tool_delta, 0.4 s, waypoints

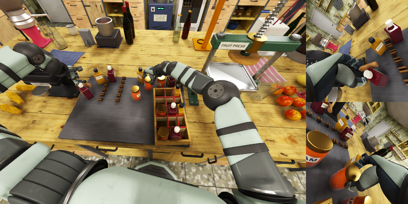R -28 514 525, -11 98 13, -65 -18 74, 52, tips 13 7 104, 20 71 105, 5 72 105, -9 34 55. L -423 449 452, 0 100 1, 44 0 -90, 36, tips 13 -15 105, 20 -64 105, 5 -64 105, -8 -34 56. Base. Head 13 56. Camera 621, 0 83 56, 100 0 0

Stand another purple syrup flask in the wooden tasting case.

R500500500500500500481t500504500i500495500m500496500r500500500 L500500500500500500499t500500500i500500500m500500500r500500499 B500500500
